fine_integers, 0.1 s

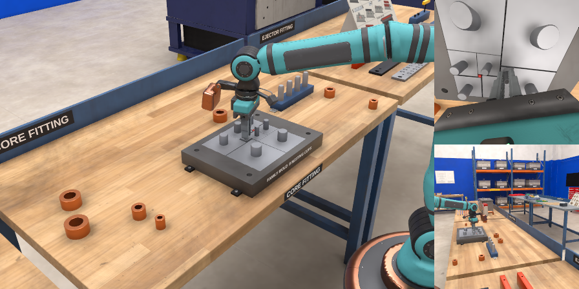R 594 265 928, 1 0 -100, -33 94 0, 10. Camera -150 1231 1619, 57 -64 -51, -75 -66 -2
59440,26536,92788,-5242,30915,56,1043

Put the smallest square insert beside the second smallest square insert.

59508,26479,92197,-5243,30913,60,0
